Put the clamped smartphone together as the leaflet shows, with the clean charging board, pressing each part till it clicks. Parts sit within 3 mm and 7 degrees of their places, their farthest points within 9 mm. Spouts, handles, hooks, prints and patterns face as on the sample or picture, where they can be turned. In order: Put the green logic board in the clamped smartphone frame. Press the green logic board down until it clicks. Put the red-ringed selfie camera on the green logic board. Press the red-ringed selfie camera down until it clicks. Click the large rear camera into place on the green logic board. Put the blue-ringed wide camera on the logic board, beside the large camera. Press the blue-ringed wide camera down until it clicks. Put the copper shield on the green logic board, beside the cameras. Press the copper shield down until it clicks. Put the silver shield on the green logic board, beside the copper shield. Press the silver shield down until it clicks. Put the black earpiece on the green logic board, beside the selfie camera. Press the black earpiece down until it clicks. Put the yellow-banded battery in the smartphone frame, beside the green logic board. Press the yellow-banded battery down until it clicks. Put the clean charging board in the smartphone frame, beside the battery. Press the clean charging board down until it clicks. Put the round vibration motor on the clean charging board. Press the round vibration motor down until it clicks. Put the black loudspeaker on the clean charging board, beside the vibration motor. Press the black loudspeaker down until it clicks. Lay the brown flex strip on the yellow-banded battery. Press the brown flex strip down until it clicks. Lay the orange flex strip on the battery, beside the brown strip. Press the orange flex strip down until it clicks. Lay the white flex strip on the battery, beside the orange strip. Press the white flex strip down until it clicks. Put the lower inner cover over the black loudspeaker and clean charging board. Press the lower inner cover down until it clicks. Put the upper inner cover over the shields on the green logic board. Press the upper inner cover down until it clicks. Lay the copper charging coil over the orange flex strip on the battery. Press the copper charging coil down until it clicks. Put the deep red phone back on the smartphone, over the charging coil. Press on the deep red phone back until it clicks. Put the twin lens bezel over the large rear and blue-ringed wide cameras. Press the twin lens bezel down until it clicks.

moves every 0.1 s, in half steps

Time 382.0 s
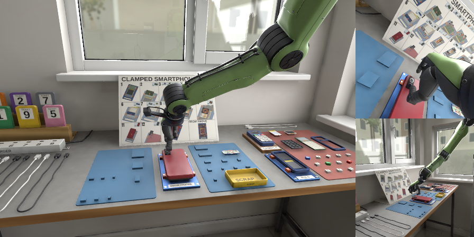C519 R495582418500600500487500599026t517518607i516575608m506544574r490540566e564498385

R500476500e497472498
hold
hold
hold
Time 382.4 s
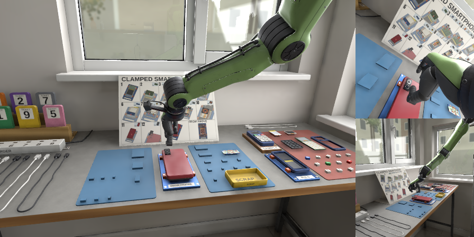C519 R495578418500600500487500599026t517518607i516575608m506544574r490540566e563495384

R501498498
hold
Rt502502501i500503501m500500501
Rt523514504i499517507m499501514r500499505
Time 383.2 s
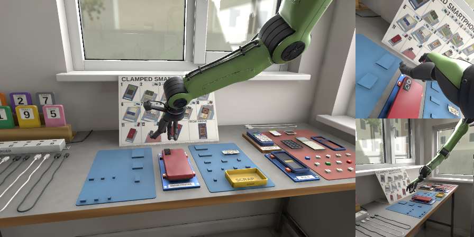C519 R495578418500600500487500599035t568560601i520625610m504594627r486564614e564495384

Rt487533479i505509493
Rt491511493i501501500m500503497r501512491
Rt495496506i495482516m500479515r501493505
Rt494481512i491449528m500433520r502456520
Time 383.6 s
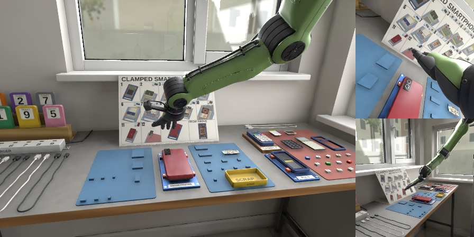C519 R495578418500600500487500599024t560601576i525636605m504644611r483638604e564495384

Rt484468513i492421522m501404486r505415501
Rt473458504i497432508m502422458r507414464
Rt470461494i500463498m502464457r505449448
Rt480475493
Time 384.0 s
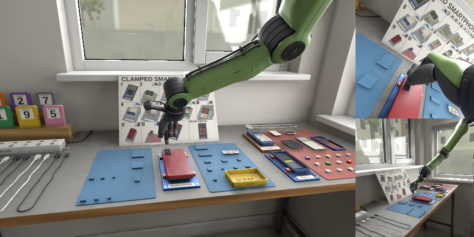C519 R495578418500600500487500599000t533557586i517555627m506545585r490541580e564495384

Rt490489497i500498499m500498493
Rt496495498i500495499m500500494r500500496
R501498498t497497499
R506496495i500496499
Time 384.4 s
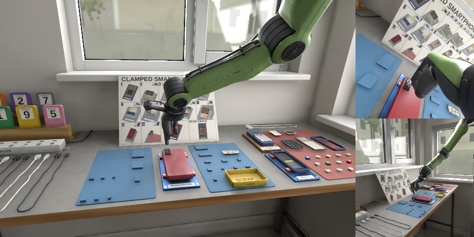C519 R495578418500600500487500599000t522545581i517550625m506544575r490540567e564495384

R508496493
hold
hold
hold
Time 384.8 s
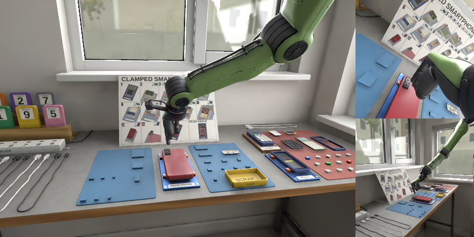C519 R496578417500600500487500599000t521544581i517548625m506544574r490540566e565495385

R500504500
R501516498e500516500
R501530498e500532500
R501538498e500540500
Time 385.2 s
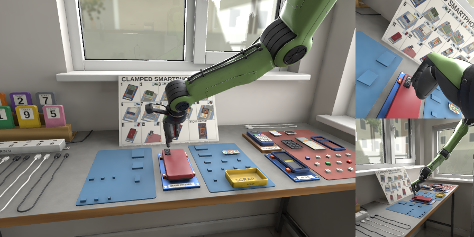C519 R496580417500600500487500599000t521544581i517548625m506544574r490540566e565498385

R498532499e500534500
R498516499
hold
hold
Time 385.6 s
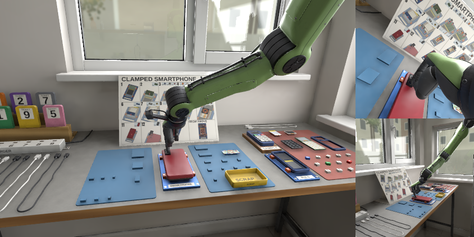C519 R496584417500600501487499599000t521544581i518546624m506544574r490540566e565502385

hold
hold
hold
Ri499504501
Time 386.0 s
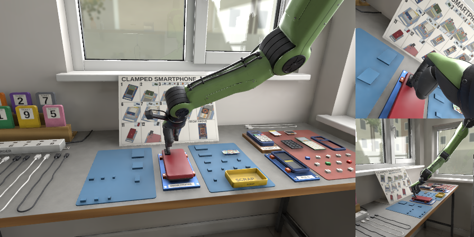C519 R496584417500600500487499599000t521544581i518545624m506544574r490540566e565502385

R502512501
R503514500i499505502
R503514500i499506502e500508497
R503514500
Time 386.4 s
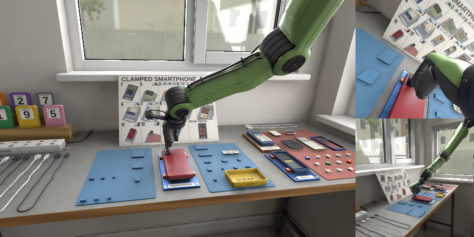C519 R496584417499600501487499599000t521544581i518545623m506544574r490540566e565502385

hold
Ri499508503
hold
hold
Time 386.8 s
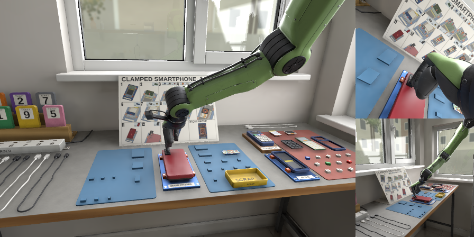C519 R496584417499600501487499599000t521544581i518545623m506544574r490540566e565502385

hold
R503518502i499507502
R503520502
R502518501i498508502
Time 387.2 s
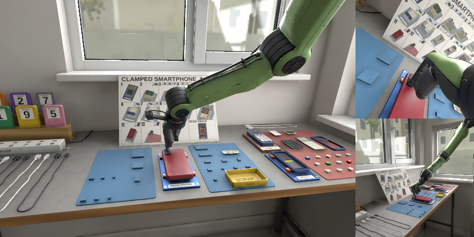C519 R496584417499600501487499599000t521544581i518545623m506544574r490540566e565503385

Ri498509503
Ri498510503
hold
Ri499508502
Ri498509503e500510497
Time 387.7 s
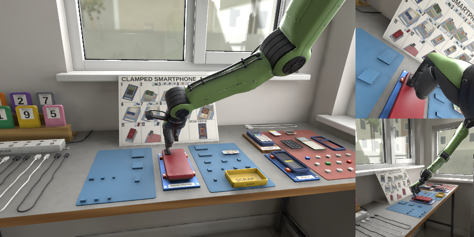C519 R496584417499600501487499599000t521544581i518546623m506544574r490540566e565503385

R502522501
Ri499503502
R503524500i499506502
Ri499503501
